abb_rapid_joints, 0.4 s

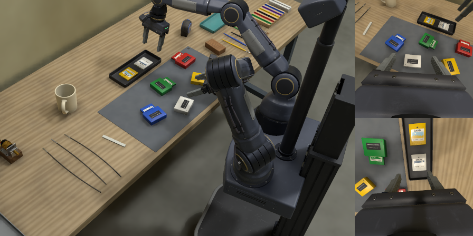R joints -3 53 -6 42 -4 82 104, 656 -210 108, 6 20 -98, 97 -24 1, 71. L joints -31 31 37 123 95 -72 120, 378 -28 136, 76 7 -65, 9 -100 0, 97. Torso joints 457. Base. Camera -41 1227 1340, 25 -64 -73, -91 -42 6
T_ROB_R: MoveAbsJ [-3.0,52.9,-5.6,41.9,-4.2,81.9,103.7], vmax, fine, tool0;
T_ROB_R: g_MoveTo 70.6;
T_ROB_L: MoveAbsJ [-30.9,31.4,37.1,123.0,95.3,-72.5,120.5], vmax, fine, tool0;
T_ROB_L: g_MoveTo 96.7;
Set_torso [457.3];
Set_base [0.0,0.0,0.0];

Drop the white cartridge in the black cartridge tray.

T_ROB_R: MoveAbsJ [-2.9,42.7,-3.4,54.9,-6.3,79.7,105.1], vmax, fine, tool0;
T_ROB_R: g_MoveTo 109.8;
T_ROB_L: MoveAbsJ [-30.8,31.6,37.0,123.1,95.1,-72.4,120.6], vmax, fine, tool0;
Set_torso [458.3];
Set_base [0.1,0.0,0.0];
